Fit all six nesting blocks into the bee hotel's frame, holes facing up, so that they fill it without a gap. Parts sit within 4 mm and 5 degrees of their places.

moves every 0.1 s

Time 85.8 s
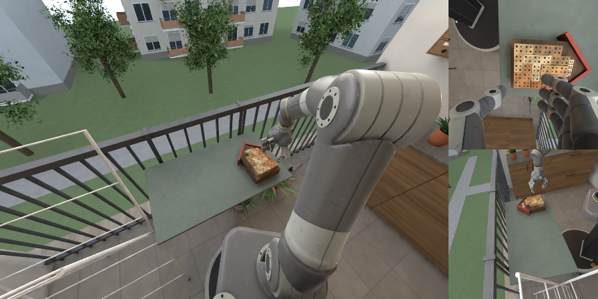C550 R569657376500600501454500589064t500455676i530543678m500543678r470543678e553534294

done
